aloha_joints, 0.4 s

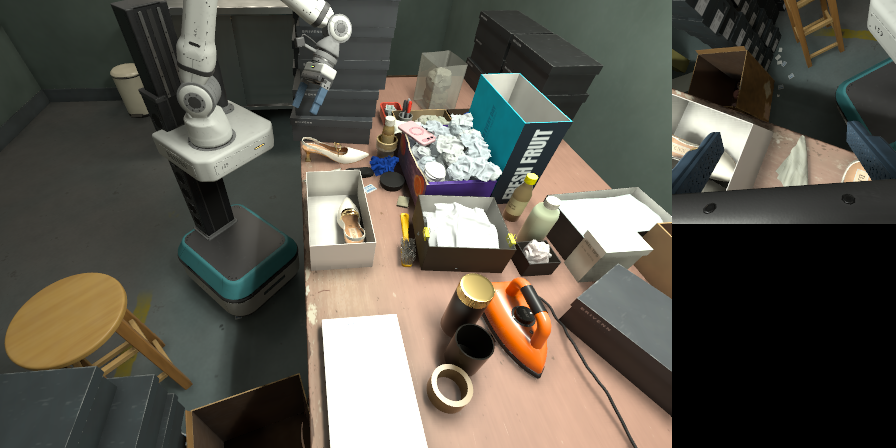R joints -40 11 115 -30 82 -14, 395 137 250, 1 -64 -77, -91 31 -27, 110. Torso joints 459. Camera 1059 -532 742, -43 53 -73, 77 64 2
[-0.697, 0.200, 2.014, -0.524, 1.435, -0.240, 1.00, 0.459]

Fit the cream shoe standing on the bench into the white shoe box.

[-0.666, 0.238, 2.085, -0.206, 0.998, -0.108, 0.76, 0.459]
